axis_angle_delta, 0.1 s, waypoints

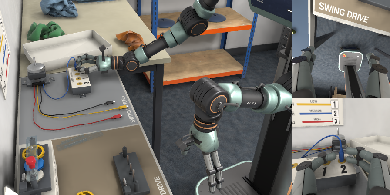R 624 -545 59, 95 -31 1, -31 -95 1, 20, tips 0 -19 130, 12 18 131, -12 18 130. L 506 188 67, 0 0 -100, 0 -100 0, 126, tips 0 75 145, 12 -74 147, -12 -74 147. Base. Camera 932 680 724, -39 -73 -56, -89 46 1

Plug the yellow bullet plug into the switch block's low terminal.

right position: -3.2 3.9 1.8; rotation: 0.08 0.39 0.92 8.9; gripper: 2.2; thumb: 0.0 0.0 0.0; index: 0.0 0.0 0.0; middle: 0.0 0.1 0.1
left position: -0.1 -0.1 0.0
base: 0.0 0.0 0.0
